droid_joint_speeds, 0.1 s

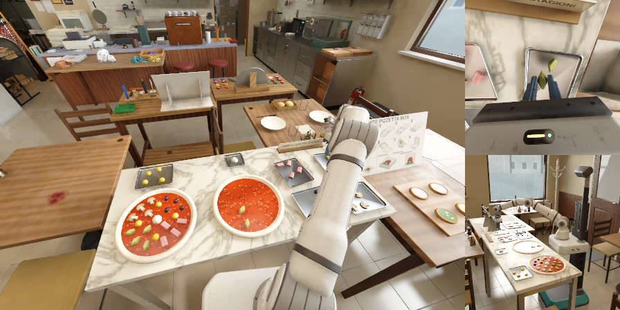R joints 35 58 53 0 69 -54, 647 -417 928, 0 -1 -100, 32 -95 1, 21. Torso joints 497. Base. Camera 7 143 1535, 74 -7 -67, -9 -100 0

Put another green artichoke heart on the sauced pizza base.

[-0.21, -0.65, 1.21, -0.02, -0.54, -0.50, 0.82, 0.000, 0.000, 0.000, 0.00]
